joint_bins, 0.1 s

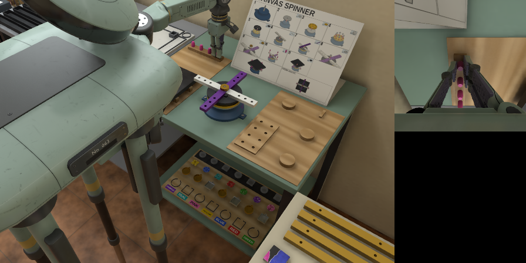R joints -49 106 96 67 73 91 73, 836 161 38, 0 0 -100, -100 1 0, 14. Torso joints 618. Base. Camera -212 -548 836, 55 44 -71, 61 -79 -1

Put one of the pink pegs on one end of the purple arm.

127 132 125 131 125 131 125 15 128 128 128 128
